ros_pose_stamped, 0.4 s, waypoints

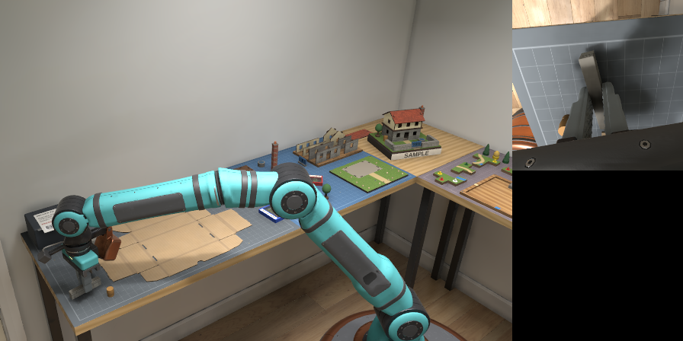R 531 797 28, 0 -1 -100, 99 15 0, 13. Base. Camera -553 1078 942, 69 -55 -47, -61 -79 3
pose: {position: {x: 0.5306, y: 0.7973, z: 0.0279}, orientation: {x: 0.653, y: 0.757, z: -0.003, w: 0.001}}
gripper: {position: 0.0130}
base: {forward: 0.0000, left: 0.0000, turn_left: 0.000}

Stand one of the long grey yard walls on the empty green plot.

pose: {position: {x: 0.5250, y: 0.7112, z: 0.0582}, orientation: {x: 0.653, y: 0.757, z: 0.000, w: -0.002}}
gripper: {position: 0.0079}
base: {forward: 0.0000, left: -0.0003, turn_left: 0.000}
